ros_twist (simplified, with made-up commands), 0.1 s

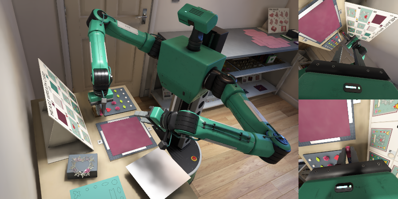R 594 -103 916, 1 0 -100, 96 -27 0, 15. L 586 161 1079, 13 -87 -47, 56 -33 76, 38. Base. Camera 1056 575 1666, -61 -50 -62, -71 69 14

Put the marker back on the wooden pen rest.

right_twist: {linear: {x: 0.004, y: -0.002, z: -0.104}, angular: {x: 0.00, y: 0.00, z: 0.00}}
right_gripper: {position: 0.000}
left_twist: {linear: {x: 0.000, y: 0.000, z: 0.000}, angular: {x: 0.00, y: 0.00, z: 0.00}}
left_gripper: {position: 0.038}
cmd_vel: {linear: {x: 0.000, y: 0.000}, angular: {z: 0.00}}
